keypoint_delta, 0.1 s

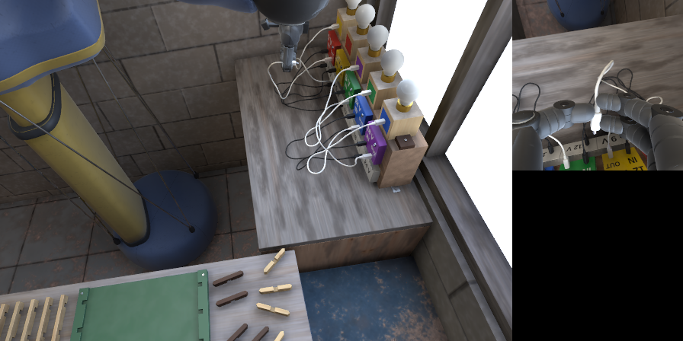R 31 689 912, -10 99 10, 12 -8 99, 3, tips 0 -15 157, 15 7 160, -15 13 160. Camera 1683, -8 81 58, 100 10 0

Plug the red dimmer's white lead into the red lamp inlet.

R534493522528501502520501493t500517490i500485490m500485492
